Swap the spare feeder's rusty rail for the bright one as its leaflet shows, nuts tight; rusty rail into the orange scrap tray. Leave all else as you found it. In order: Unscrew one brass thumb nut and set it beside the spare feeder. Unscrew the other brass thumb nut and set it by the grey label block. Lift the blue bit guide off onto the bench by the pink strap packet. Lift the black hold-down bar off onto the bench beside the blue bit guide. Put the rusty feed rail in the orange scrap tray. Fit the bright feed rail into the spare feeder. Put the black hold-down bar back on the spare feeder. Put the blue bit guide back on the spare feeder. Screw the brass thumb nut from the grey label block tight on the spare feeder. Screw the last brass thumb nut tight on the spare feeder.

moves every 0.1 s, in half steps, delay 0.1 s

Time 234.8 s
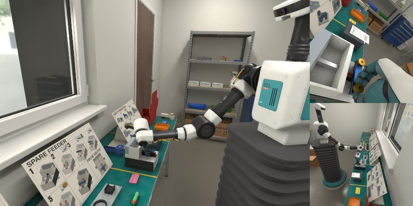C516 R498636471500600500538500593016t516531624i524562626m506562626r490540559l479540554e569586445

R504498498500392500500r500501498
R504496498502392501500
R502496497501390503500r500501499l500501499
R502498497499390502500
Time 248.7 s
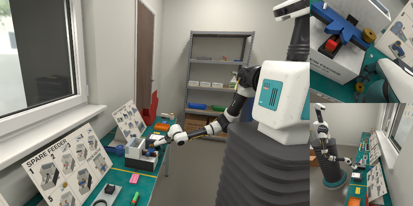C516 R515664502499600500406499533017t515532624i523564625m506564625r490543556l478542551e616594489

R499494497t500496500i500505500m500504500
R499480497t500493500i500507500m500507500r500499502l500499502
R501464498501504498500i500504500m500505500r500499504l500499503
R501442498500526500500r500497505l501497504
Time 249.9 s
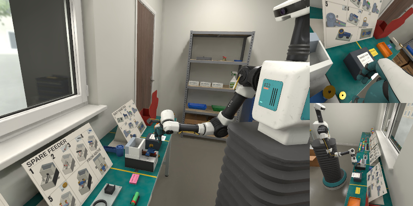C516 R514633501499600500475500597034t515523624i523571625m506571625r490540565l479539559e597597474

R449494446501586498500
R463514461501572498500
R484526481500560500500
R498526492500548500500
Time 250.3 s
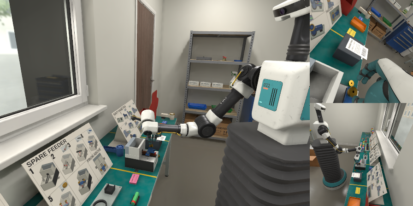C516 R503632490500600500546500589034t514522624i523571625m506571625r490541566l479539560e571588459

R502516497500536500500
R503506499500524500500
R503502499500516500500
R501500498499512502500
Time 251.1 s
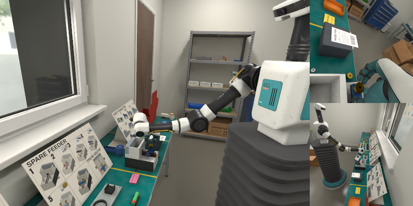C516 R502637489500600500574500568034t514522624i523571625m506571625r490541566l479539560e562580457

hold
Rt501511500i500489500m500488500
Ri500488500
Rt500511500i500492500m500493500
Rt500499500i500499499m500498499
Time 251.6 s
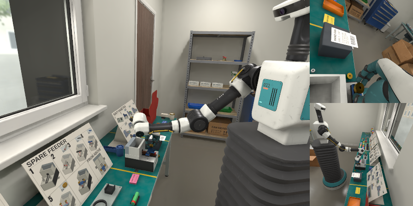C516 R502637490500600500574500568020t515529624i524564626m506564626r490541566l479539560e562580457

Rt501508497i499495498m500494497r500500499l500500499
Rt502518493i498490496m499489495r500500497l500500497
Rt502524491i498487496m499487494l501500497
Rr500500497
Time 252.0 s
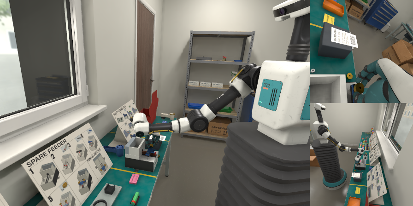C516 R502637490500600500574500568017t516531624i524562625m506563625r490541564l478539557e562580457

R502496497500486500500i498487496m500487494r500500497l501501498
R502496497500460500500l500500498
R502496497499432502500r500500497l500500498
R504496498499410502500l500500498
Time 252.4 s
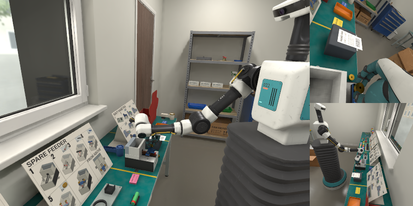C516 R502637490500600500564500577016t516531623i524562625m506563625r490541561l479540555e565583457

R504496498500398500500r499501497l500501498
R504496498502392501500
R504496498502392501500
R504496498502392501500t500522492r500501498l500501498
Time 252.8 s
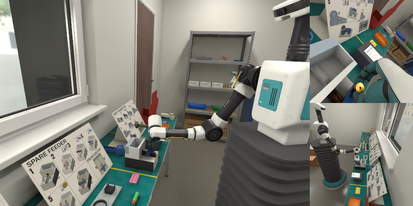C516 R502637489500600500498500600016t516531624i524561625m506563625r490541558l479541553e584595460

R503496499500392500500
R503496499500394500500
R503496499500392500500
R503496499499392502500
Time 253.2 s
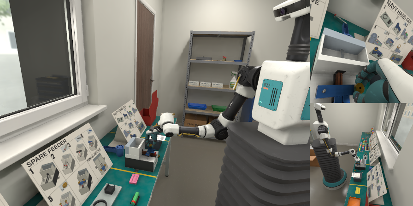C516 R503637489501600500422500562016t516531624i524561625m506563625r490542556l478542551e600598473

R502496501499396502500
R502496501499398502500
R500498500498402499500
R498498499499410497500
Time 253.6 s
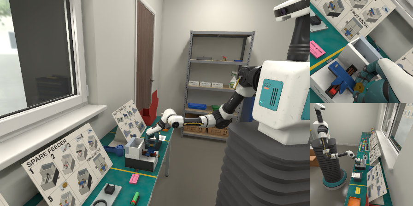C516 R503637490499600501400499500016t517532624i525562626m505562625r490542556l478542551e608590494

R498496499499414497500
R500496500499416497500
R499496502499416497500t498523492m500488495r500501500
R499496502499414497500
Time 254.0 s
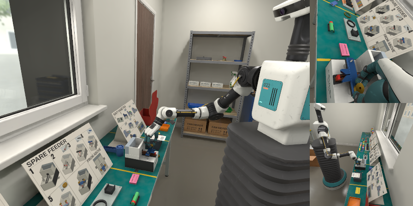C516 R503637490500600501425500434016t517531624i524561625m506563625r490542556l478542551e601582504

R499496502498408499500
R499496502498404499500
R499498502500402500500
R497498501501404498500
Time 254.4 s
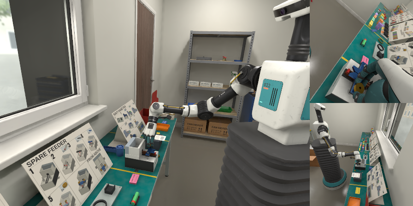C516 R503637490499600501474500404016t516531624i524561625m506563625r490543556l478542551e583579498

R498496499501418498500
R498496499499436497500
R498496499501448498500
R499496497501450498500
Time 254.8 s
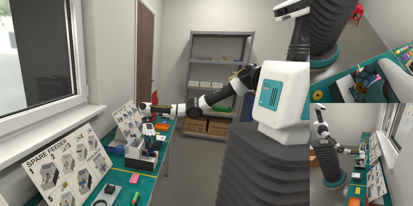C516 R503637490500600500537500407016t516532624i525562625m506563625r490543556l478542551e563572485

R501496498500460500500
hold
R500496496
hold
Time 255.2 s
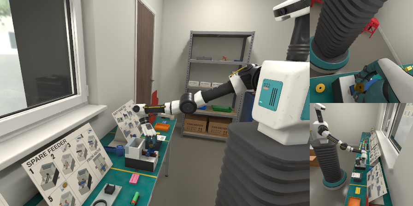C516 R502637490500600499556499417016t516532624i525562625m506564625r490543556l478542551e553563477

R502496497502500501500
hold
hold
hold
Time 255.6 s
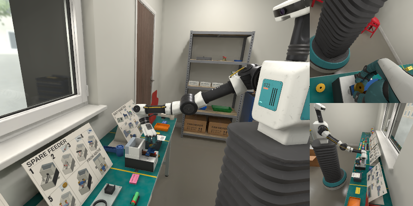C516 R503637490500600500557500418016t516532624i525562625m506564625r490543556l478542551e553564477

R500496496500502500500t499511497i498493498m500493498
R500496496500508500500t500501500i500499500m500499500
R499496497500524500500t500498500i500502500m500502500
R501498498500540500500t500496500i500504500m500504500
R503498499500560500500t499492499i499508499m500508499r500499502l500499501
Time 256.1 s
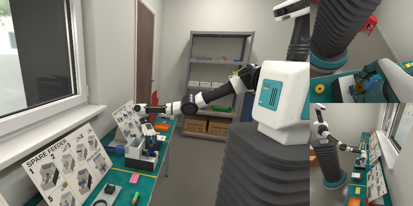C516 R502637490500600500550500414020t516530624i525564626m507565626r490543556l478542551e556566479

R505496499500576500500t499493500i499508499m500506500r500497503l501497503
R507494500499586502500i499505499m500505500r500498506l501498505
R507492500499594502500i499501500r500499504
R505488499499598502500m499500500l500500502
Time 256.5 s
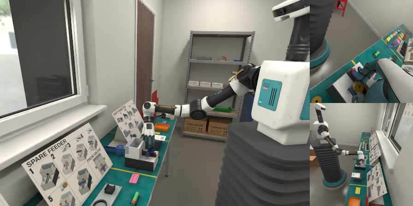C516 R502637490500600501501501400035t515523624i524573625m507572625r490540560l479539554e573577492

R505488496499596502500m500499500r500500502l500500502
R503488495497588501500i500499500
R502490497497586501500r500500502
R499492497499584502500r500500502l500500502
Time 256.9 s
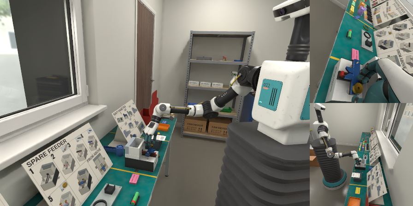C516 R503635490501600501438501422035t515522624i524572625m506572625r490540563l478539557e595579504

R500496496501582503500r500500502
R502498497501584503500r500500502
R501498498502586501500l501500501
R500498500500592500500
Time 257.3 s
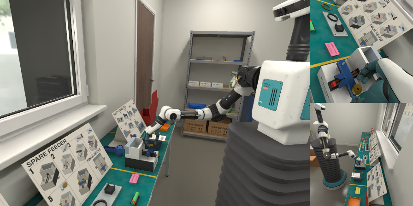C516 R503635489500600500406500465035t515522624i524572625m507572625r490540565l478539559e606585502

R498500499500602500500
R497502498503606499500
R497502498504608498500
R499504497502608497500
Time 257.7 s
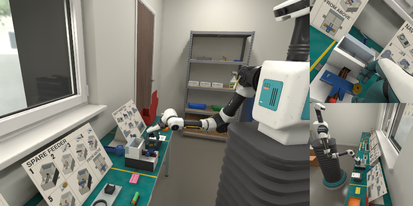C516 R503635489499600499409500542035t515522624i524571625m507571625r490540566l479539559e606595484

R499506497501608498500
R499508497501608498500
R501508498501608498500
R501504498502608497500
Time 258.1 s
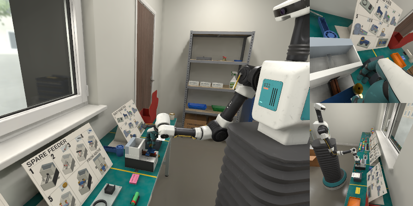C516 R503636489499600499457500590035t515522624i524571625m507571625r490540566l479539560e592597465

R501498498502608497500
R499496497499608497500
R501496498499606497500
R503494499501576498500
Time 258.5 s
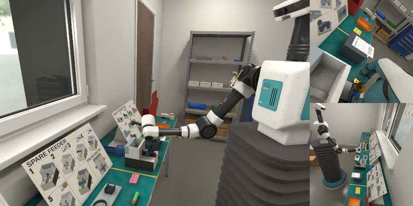C516 R502637489499600500544501590035t515522624i524571625m507571625r490540566l479539560e572588458

R504492498501534498500
hold
hold
hold
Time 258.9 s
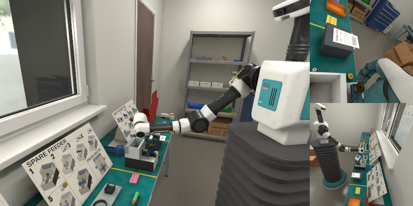C516 R502637489500600500571500570035t515522624i524571625m507571625r490540566l479539560e563581457

hold
Rt500508500i500493500m500492500
Rt500511500i500489500m500488500
Rt500511500i500489500m500489500
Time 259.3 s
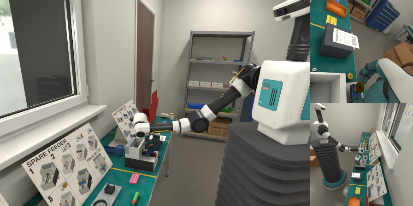C516 R502637489500600500571500570034t515522624i524571625m507571625r490540566l479539560e563581457

Rt500501499i500501500m500499499
Rt501509496i499499498m499496496r500500498l500501498
Rt502519493i498494497m499492495r500500497l500500497
R501496498500492500500t502521493i498491497m499490496r500500497
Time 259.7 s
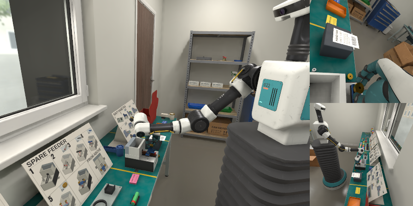C516 R502637489500600500571500570020t515529624i524564625m507564626r490540566l479539559e563581457

R503496499500468500500t502521493i499489497m500488496r500500497l501500498
R504496498500442500500r500500497l501501498
R504496498500418500500i499489497r500500497l501501498
R503496499500400500500r500500497l500500498
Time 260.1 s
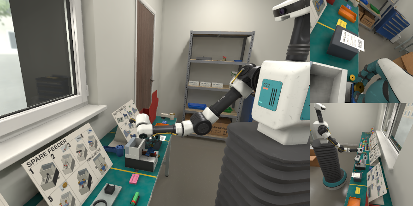C516 R502637489500600500559500581017t516532623i524564625m506564625r490540562l479539556e569586457

R503496499500394500500
R503496499502394501500t501521492r500501497l500500498
R503496499501396503500
R503496499499396502500
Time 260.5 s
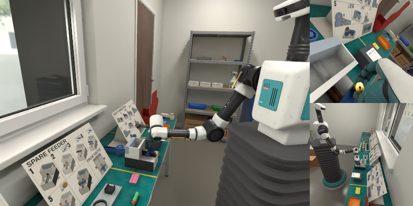C516 R503637489500600500481500598017t516532624i524563625m507563625r491540558l479540553e588596462

R500496500500396500500r499501499l500501499
R500496500500394500500
R500496500500394500500
R500496500500396500500r500501499l500501499
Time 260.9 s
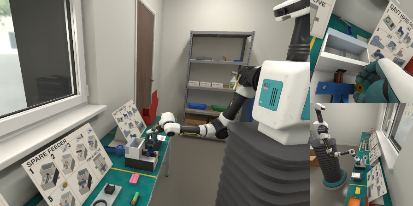C516 R503637489500600501418500557017t516532624i524563625m507563625r490542557l479541552e603597477

R500496500498400499500
R500498500498402499500
R498498499498408499500
R498498499497412498500
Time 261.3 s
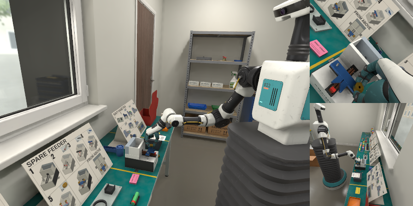C516 R503637490500600501400500495016t517532623i524564625m506563625r490542556l478542551e607588497

R499496497498416496500t499521492r500501500
R499496497499418497500
R498496499498416499500
R500496500498410499500
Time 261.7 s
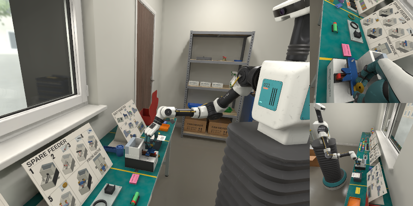C516 R503637490500600501429501430016t516531624i524563625m507563625r490543556l478542551e598581504

R500498500499406497500
R498498499499402497500
R498498499501400498500
R501496498501412498500
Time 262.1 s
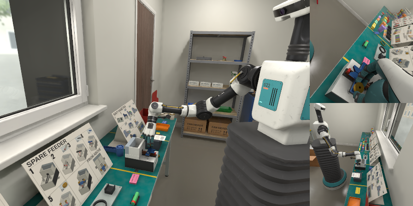C516 R503637490499600500488500401016t516532623i524563625m507563625r490543556l478542551e578578495

R501496498501434498500
R501496498502444497500
R501496498502448497500
R502496497501460498500
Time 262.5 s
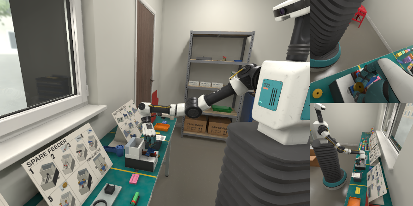C516 R502637490499600499537500407016t516532623i524563625m507563625r490543556l478542551e560570482

Rt498520492i498488496
hold
R504496498503500499500
hold
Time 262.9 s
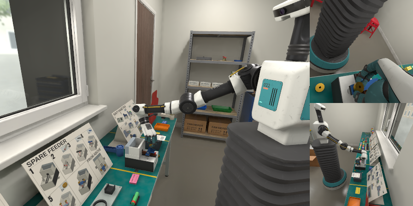C516 R502637490500600499557500418016t516532623i524564625m507563625r490543556l478542551e552563477

Rt499519493i498489496
Rt500509497i499495498m500495498
R502496497500504500500t501500500i500501500m500501500
R504496498502516501500t500498500i500502500m500502500
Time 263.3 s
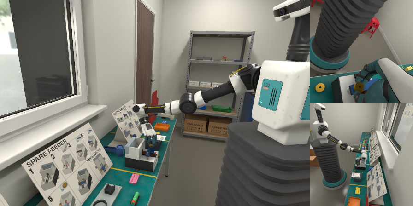C516 R502637490500600500557500418017t515532623i525564625m507564625r490543556l478542551e552563477

R504496498503534499500t499496500i500504500m500504500
R505496499501554498500t499493500i499506500m500506500r500498502l500499502
R504496500500570500500t499493501i499506500r500497504l500499503
R507496500500582500500t500495501i499503501r500498506l501497504
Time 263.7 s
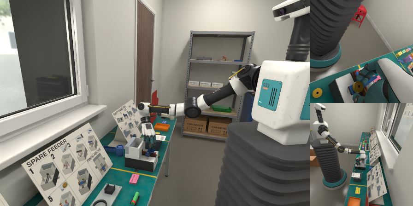C516 R502637490500600501536501407026t515527623i525569625m507569625r490542556l478541551e561571483

R507494500499592502500l501499505
R507490497499598502500i500499500
R507488497497598501500r500500502l500500503
R505488496497592501500r500500502
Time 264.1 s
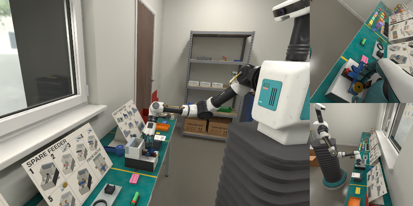C516 R502636490500600501465501406034t515522624i524572625m507571625r490540563l479540557e583578499

R502490497499588502500r500500502l500500502
R499492497499584502500r500500502
R499496497499582502500
R502498497500584500500
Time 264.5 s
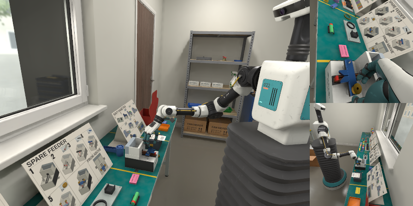C516 R503634490500600500416500445034t515522624i524571625m507571625r490540565l478539559e600580506

R502498497502586501500
R501498498502590501500
R498500499502598501500m499501500
R497500501503604499500
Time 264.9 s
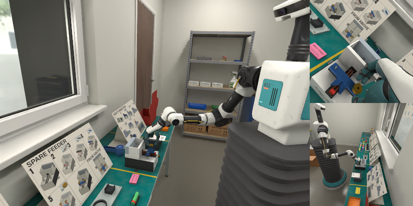C516 R503634489500600499400500507034t515522624i524571625m507570625r490540566l478539560e608589497

R498502499501608498500
R498502499501608498500
R499506497504608498500
R499508497504610498500
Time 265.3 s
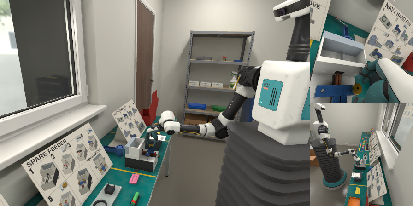C516 R503635490499600499434500575034t515522624i524571625m506571625r490540566l478539560e602598475

R500508496501610498500
R499504497501608498500
R501500498501608498500
R501496498501608498500
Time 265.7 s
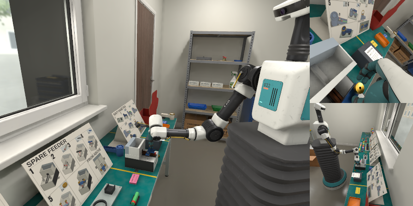C516 R502637489499600499508501600034t515522624i524571625m506571625r490540566l478539560e584595461

R501496498499606497500
R503494499500592496500
R504492498502552497500
R504494498501516498500
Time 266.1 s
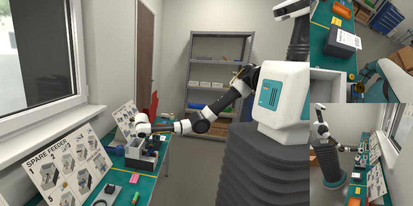C516 R502637490500600500570500572034t515522624i524571625m506571625r490540566l478539560e565583457

hold
hold
hold
Rt500503500i500497500m500497500
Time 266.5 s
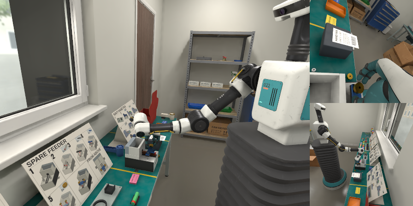C516 R502637489500600500571500570034t515522624i524571625m506571625r490540566l478539560e563581457

Rt500512500i500489500m500488500
Ri500489500m500488500
Rt500503500i500499500m500499500
Rt501508497i499498498m500498497r500500499l500500499
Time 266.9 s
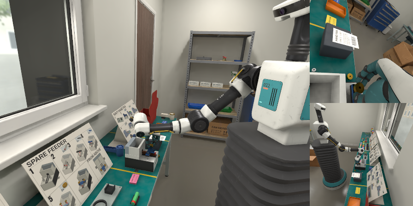C516 R502637490500600500571500570019t515530625i524563626m506564626r490540566l478539560e563581457

Rt502518493i498494497m500493495r500500497l501500497
R501496498500498500500t501515495m500493497
R503494499500478500500t501515495i499492498m500492497r500500497l501501497
R503494499499452502500r500500497
